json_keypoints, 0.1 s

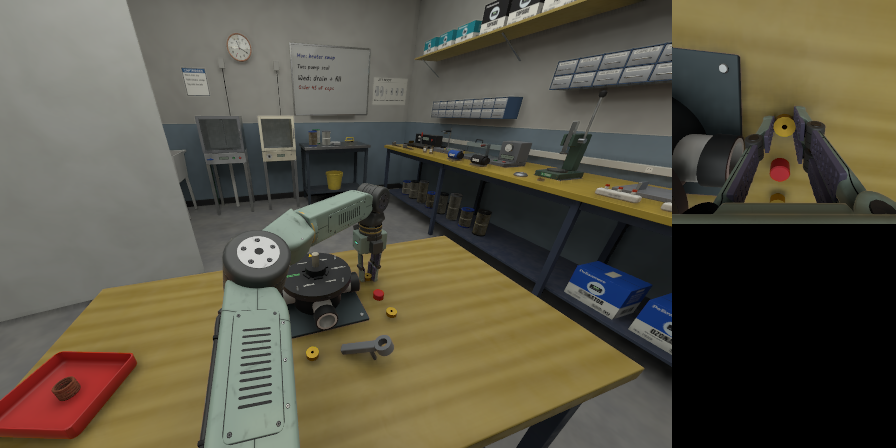R 713 -398 23, 0 0 -100, -10 -100 0, 24. Base. Camera 238 -43 468, 80 -42 -43, -46 -89 0
{"arm": {"points": [713.1, -397.6, 143.2, 715.2, -375.9, 23.2, 710.9, -419.7, 23.2]}, "base": [0.0, 0.0, 0.000]}

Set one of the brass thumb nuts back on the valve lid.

{"arm": {"points": [713.5, -396.7, 168.5, 712.3, -377.7, 48.5, 714.7, -416.2, 48.6]}, "base": [0.0, 0.2, 0.000]}
